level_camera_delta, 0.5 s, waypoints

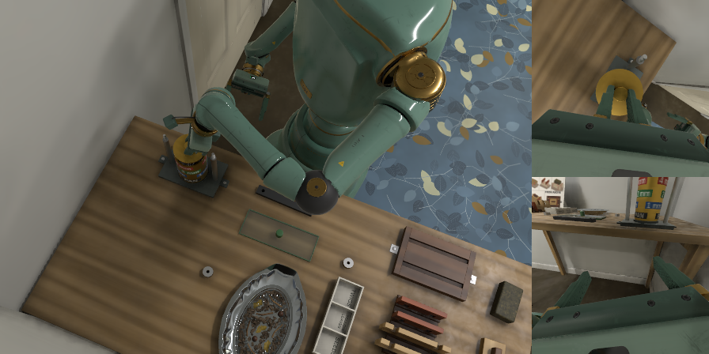R 6 1315 780, -20 13 -97, -95 -26 16, 110. L -130 1113 553, -36 93 1, 3 0 100, 23. Base. Camera 2083, 5 92 39, 100 -6 0

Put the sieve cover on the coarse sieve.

R500500500500500500500 L499513501500500500491 B500500500
